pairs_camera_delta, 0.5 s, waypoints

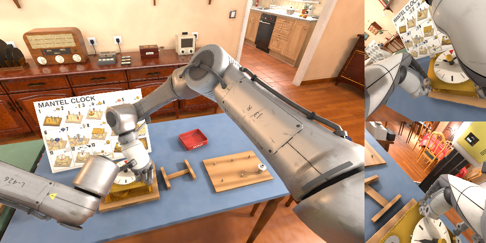R -124 198 623, 2 81 58, 52 49 -70, 10, tips 16 33 133, 16 69 136, 7 48 68, -11 46 60. L -263 221 593, -3 77 63, 73 45 -52, 9, tips 16 -34 133, 18 -70 136, 7 -49 68, -11 -47 60. Base. Camera 636, 0 -79 -61

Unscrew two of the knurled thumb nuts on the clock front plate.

R: position x=+0 y=-8 z=-6 rotation rx=+0.2 ry=+48.0 rz=+36.9 grip=+8 thumb thumb_x=-1 thumb_y=-7 thumb_z=+0 index index_x=+0 index_y=+7 index_z=-1 middle middle_x=+0 middle_y=-1 middle_z=+3 ring ring_x=+0 ring_y=-1 ring_z=+3 | L: position x=+1 y=-7 z=-6 rotation rx=-0.8 ry=+47.8 rz=+36.8 grip=+6 thumb thumb_x=-1 thumb_y=+5 thumb_z=+0 index index_x=+0 index_y=-3 index_z=+0 middle middle_x=+0 middle_y=+0 middle_z=+0 ring ring_x=+0 ring_y=+0 ring_z=+0 | base forward=+0 left=+0 turn_left=+0.0
